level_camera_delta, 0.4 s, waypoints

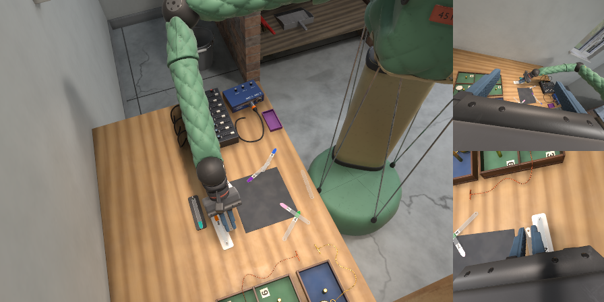R -65 1014 376, 21 84 -51, -92 0 -38, 12. L 381 464 180, -93 32 18, 9 -29 95, 110. Camera 1896, -6 83 55, 100 8 0

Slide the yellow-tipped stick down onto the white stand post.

R491502479500500500496 L500500500500500500500
